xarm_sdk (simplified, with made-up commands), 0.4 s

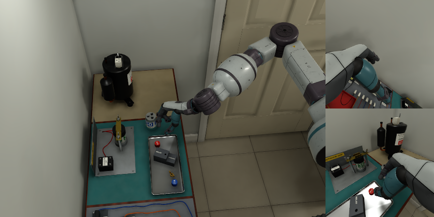R 718 -415 106, 40 31 -86, 62 -78 0, 17, tips 22 32 153, 23 83 154, 9 55 92. L 716 280 425, 47 -77 -44, -79 -59 17, 119, tips 21 13 152, 30 -130 154, 6 -130 154. Base. Camera 717 427 1259, 0 -63 -77, -100 1 -1
right.set_servo_cartesian([717.7, -414.5, 105.9, 179.9, -30.1, 38.3])
right.set_gripper_position(120)
right.move_thumb(21.7, 31.8, 153.1)
right.move_index(23.0, 83.2, 154.4)
right.move_middle(8.5, 54.8, 92.2)
left.set_servo_cartesian([716.5, 279.8, 424.6, 158.7, -62.0, -34.5])
left.set_gripper_position(850)
left.move_thumb(21.4, 13.5, 151.9)
left.move_index(29.9, -129.6, 153.6)
left.move_middle(5.8, -130.1, 154.5)
base.move(0.0, 0.0, 0.0)

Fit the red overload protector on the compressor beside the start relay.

right.set_servo_cartesian([723.3, -400.5, 56.6, 180.3, -32.4, 34.1])
right.set_gripper_position(153)
right.move_thumb(21.6, 28.4, 153.8)
right.move_index(22.5, 87.0, 154.9)
right.move_middle(8.5, 54.3, 93.0)
left.set_servo_cartesian([716.7, 279.8, 424.4, 158.7, -62.0, -34.5])
